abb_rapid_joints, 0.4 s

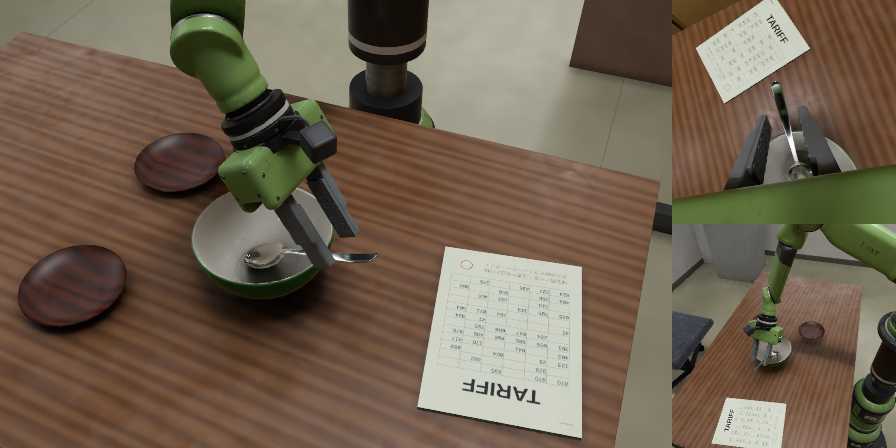R joints -43 61 101 58 40 22, 228 380 769, -32 42 -85, 80 60 0, 36. Camera 396 833 1296, -24 -66 -71, -93 37 -3
MoveAbsJ [-42.8,60.9,100.9,57.6,40.2,22.4], vmax, fine, tool0;
g_MoveTo 35.7;

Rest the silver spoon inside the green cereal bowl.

MoveAbsJ [-42.7,48.1,104.5,45.3,45.3,34.6], vmax, fine, tool0;
